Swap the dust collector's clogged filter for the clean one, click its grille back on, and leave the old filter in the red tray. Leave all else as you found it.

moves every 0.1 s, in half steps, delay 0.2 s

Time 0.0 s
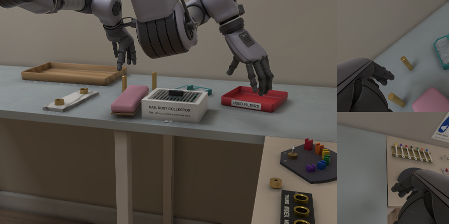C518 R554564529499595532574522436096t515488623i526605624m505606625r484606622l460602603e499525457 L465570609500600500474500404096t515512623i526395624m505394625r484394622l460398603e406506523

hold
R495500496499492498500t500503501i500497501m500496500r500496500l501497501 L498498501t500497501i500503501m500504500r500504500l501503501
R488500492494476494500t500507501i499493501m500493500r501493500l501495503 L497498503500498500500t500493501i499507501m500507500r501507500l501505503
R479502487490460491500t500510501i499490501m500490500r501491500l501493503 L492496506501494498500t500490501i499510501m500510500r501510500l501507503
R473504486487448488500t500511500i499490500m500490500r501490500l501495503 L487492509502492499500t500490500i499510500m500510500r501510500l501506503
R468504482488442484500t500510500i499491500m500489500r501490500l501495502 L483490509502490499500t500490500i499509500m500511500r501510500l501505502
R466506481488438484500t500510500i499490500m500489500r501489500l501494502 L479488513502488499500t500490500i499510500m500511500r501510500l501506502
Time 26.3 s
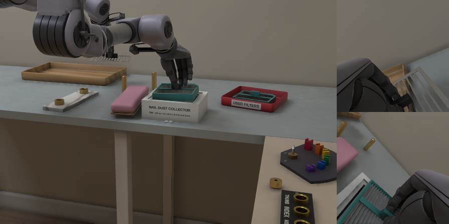C518 R507576564524596512525482595003t515537624i521554625m505555625r489549622l471551610e447528468 L446568652506599509504509400005t515465625i521445626m505444625r489452622l471450609e388509563

R496504497499500504500
R500508502497500506500
R505516505493500509500
R507524505490500513500
hold
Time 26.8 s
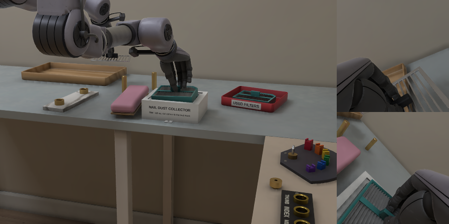C518 R507578564522597512525483595002t515537624i521554625m505555625r489549622l471551610e447528468 L446568652506599509504509400005t515465625i521445626m505444625r489452622l471450609e388509563

hold
hold
R502526498495500509500
R504540499491500519500
R505548497491502523500
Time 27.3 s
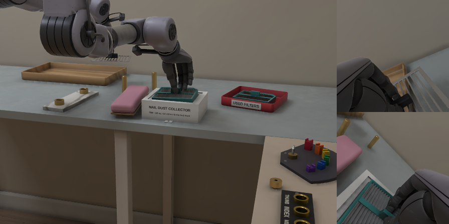C518 R507580564517598508526488596002t515537624i521554625m505554624r489549622l471551610e450528470 L446569652506599509504509400005t515465625i521445626m505444625r489452622l471450609e388509563

R503546494491502521500
R501544494494502515500
R499540494495500509500
R499536492
R497532491t502520493i499490496m500496499
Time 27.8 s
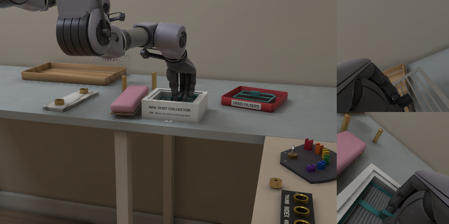C518 R507587565502600502528498596002t515537624i521553625m505554624r489549622l471551610e457528473 L446568653506599509504509401005t515465625i521445626m505444625r489452622l471450609e388509563

R495534491
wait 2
R497524493t501510497i500495498m500498499
R499514496500500500500t501500500i500499500m500499500
R500508498t500499500i500501500m500501500r500501500l500501500
R500504498
R500502498t500499500i500501500m500502500r500502500l500502500
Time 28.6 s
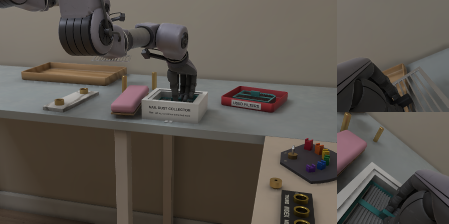C518 R508588565500600501528499596003t515536624i521554625m505554624r489549622l471551610e458528474 L446568652506599509504509401005t515465625i521445626m505444625r489452622l471450609e388509563

R500496498i500501500r500502500l500502500
R500482498t500495500i501505500m500506500r500505500l499504500 Lt506473489
R500464498502500498500t500492500i501511499m500509501r499507500l498509500
R500450498511500494500t500490500i501513500m500511501r498517501l497513500
R498442498518500489500t500490500i501512500m500511501r498519500l497515500
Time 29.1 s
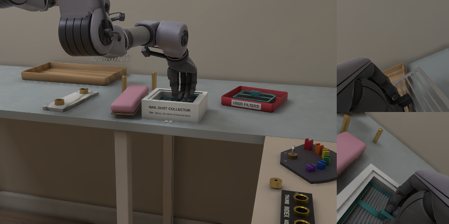C518 R508585564501600501528499596012t515532624i521558625m505559624r489553622l470555610e458528473 L446568652506599509504509400005t515465625i521445626m505444625r489452622l471450609e388509563

R497440495522500487500t500494500l498510500
R496444497522500487500m500504500l498507500
R498464498514500490500
hold
hold
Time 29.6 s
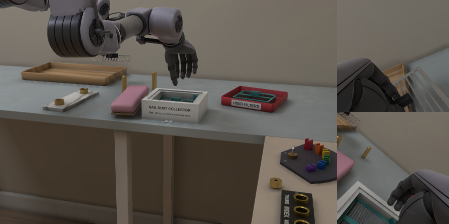C518 R508571564511598517527481594036t515521624i523572625m505572625r487573622l467572610e455527465 L446568652506599509504509400005t516465625i521445626m505444625r489452622l471450609e388509563

hold
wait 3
R502502502
hold
hold
hold
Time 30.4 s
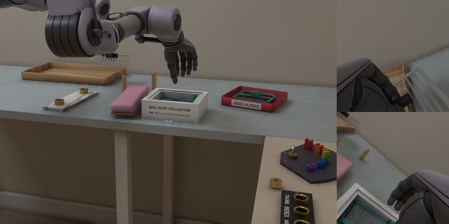C518 R508570564512598517527480594037t515521624i523572625m505572625r487573622l466573610e454527464 L446568652506599509504509400005t516465625i521445626m505444625r489452622l471450609e388509563

hold
B496496496
B487488489
B477478480
B467470472
B460464466
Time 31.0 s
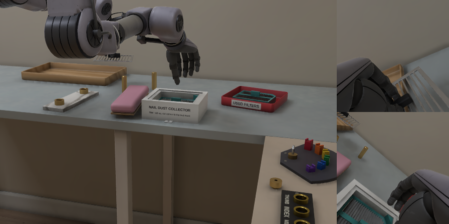C518 R510570559512598517528480594037t515521624i523572625m505572625r487573622l466573610e455527461 L451568648506599509502509400005t516465625i521445626m505444625r489452622l471450609e390509560

B454459461
B450455457
R500500496 B449455457
B450456458
Lt504472489 B454459460
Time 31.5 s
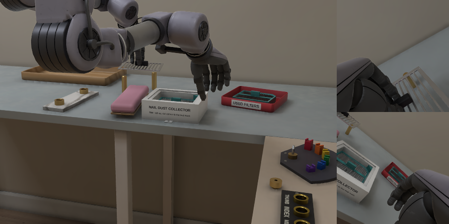C518 R527570514514598515540480589037t515521624i523572625m505572625r487573622l466573610e459527428 L480568610508599508489509401005t516465625i521445626m505444625r489452622l471450609e406509534

B458462463
B465469470
B474476478
B484485486
B493493494
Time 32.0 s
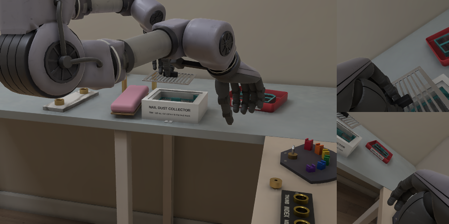C518 R536570472516598514551480584037t515521624i523572625m505572625r487573622l466573610e458527390 L501569573508599507477509403006t515465625i521445626m505444625r489452622l471450609e421509503

hold
hold
hold
hold
hold
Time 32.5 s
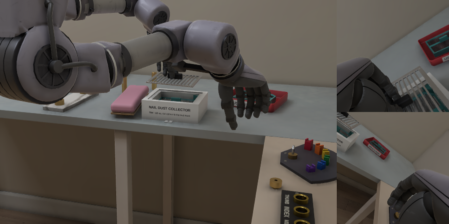C518 R537570464516598514553480582037t515521624i523572625m505572625r487573622l466573610e457527384 L505568566509599507475509404006t514465625i521445626m505444625r489452622l471450609e423509497

hold
L502526500496498501500
L504550499494496499500
L502550500494496499500
L502534500494496499500t506471488
L500520500
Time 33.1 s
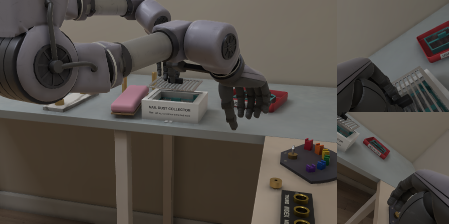C518 R538570464516598513553480582037t515521624i523572625m505572625r487573622l466573610e457527384 L505573565509600505476507403006t514465625i521445626m505444625r489452622l471450609e424507499

L500510502
hold
L500502500
hold
hold
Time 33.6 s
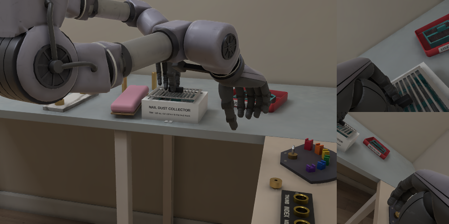C518 R538570464516598513553480582037t515521624i523572625m505572625r487573622l466573610e457527384 L505579565509600502478504403006t515465625i521445626m505444625r489452622l471450609e426505503

L500504500
L500508502500502500500
L500510502
L500510500
L502508498
L502508500
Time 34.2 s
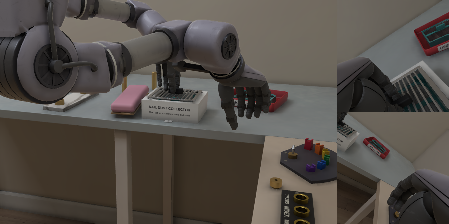C518 R538570464516598513553480582037t515521624i523572625m505572625r487573622l466573610e457527384 L505580565509600502477504403006t515465625i521445626m505444625r489452622l471450609e426504504

L500510500
L498512500
L498512498
L498512498
Li498520490m500506497
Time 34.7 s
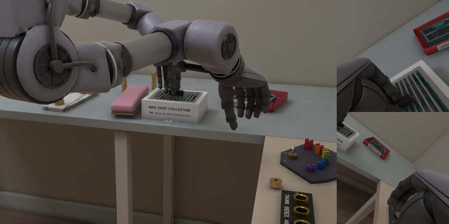C518 R537570464516598513553480582037t515521624i523572625m505572625r487573622l466573610e457527384 L506581565509600502477504403005t515466625i521446626m505445625r489452622l471450609e427502505

hold
Lt504468486i499517493m500507497
L497518496
L498524498
L495528497
L493528495
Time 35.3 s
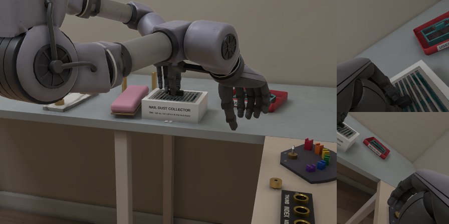C518 R537570464516598513553480582037t515521624i523572625m505572625r487573622l466573610e457527384 L506582566509600502477504403005t513466625i521447626m505445625r489452622l471450609e428501506

hold
L491528493
hold
hold
L491514493
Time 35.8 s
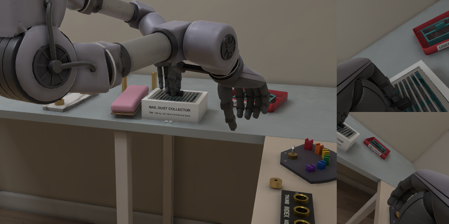C518 R537570464516598513553480582037t515521624i523572625m505572625r487573622l466573610e457527384 L506582566509600501477503403005t512469625i521449625m505447624r489452622l471450609e429498508

L491500493
L495496495
L498496498t505469487i499518491m500508496
hold
hold
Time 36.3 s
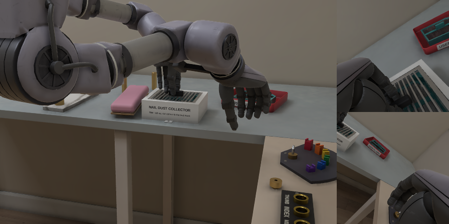C518 R538570463516598513553480582037t515521624i523572625m505572625r487573622l466573610e457528384 L506582565509600501477503403005t513465625i521446626m505444625r489452622l471450609e427503505

hold
Lt503478492i499516494m500508496
L500500500t501492498i500505498m500503499
Lt500501500i500500499m500499500
L498498500i500499500r500499500l500499500
L498496500m500499500r500498500l500498500
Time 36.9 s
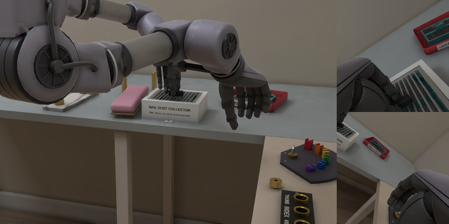C518 R538570464516598513553480582037t515521624i523572625m505572625r487573622l466573610e457527384 L506581565509600502477504403006t514466625i521445626m505444626r489452622l471450609e427503505

L498492502t500500499i500499500m500499500r500498500
L500478502t500503499i500498499m500497499r500496500l499496500
L500464500502500498500t500506499i501493499m500494499r499493500l498492500
L500452498507500491500t501508500i501490500m500492500r499489500l498489500
L497444496514500484500t501508500i501489500m500490500r498483500l497486500
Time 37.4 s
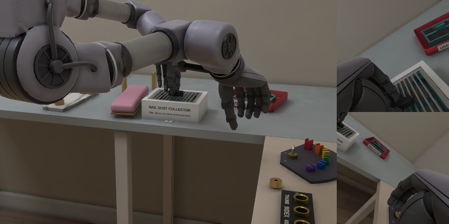C518 R538570464516598513553480582037t515521624i523572625m505572625r487573622l466573610e457527384 L505580565509600502477504403011t514468624i521443626m505442626r489450622l471449609e426504503

L495440495519498481500t501508500i501490500m500490500r499487500l497485500
L495442497519498481500t501509500i501490500m500490500r499487500l497487500
L498462498512498486500t500510500i501490500m500489500r499490500l498488500
Lt500511500i501490500m500489500r499489500l498489500
Lt500509500i501491500m500491500r499488500l498490500
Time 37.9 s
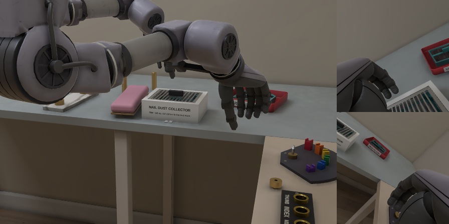C518 R538570464516598513553480582037t515521624i523572625m505572625r487573622l466573610e457527384 L505565565521597514479518404039t515480624i523427626m505426625r487430622l467427609e419514492

hold
hold
hold
hold
hold
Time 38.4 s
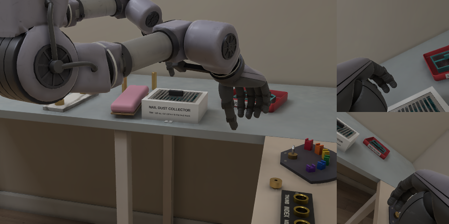C518 R538570464516598513553480582037t515521624i523572625m505572625r487573622l466573610e457527384 L505563565524596516480520404063t515492624i524415626m505414625r486414622l464414609e418515490

hold
hold
hold
hold
hold
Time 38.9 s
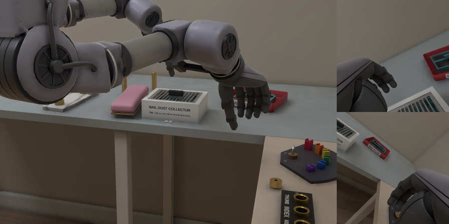C518 R538570464516598513553480582037t515521624i523572625m505572625r487573622l466573610e457527384 L505563565524596516480520404064t515493624i524414626m505414625r486414622l464414609e418515490

hold
hold
hold
hold
hold
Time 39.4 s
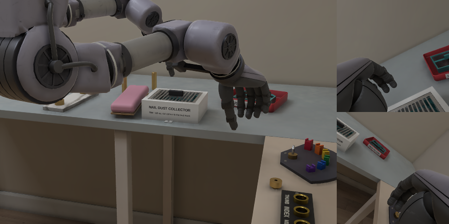C518 R538570464516598513553480582037t515521624i523572625m505572625r487573622l466573610e457527384 L505563565524596516480520404064t515493624i524414626m505414625r486414622l464414609e418515490

done
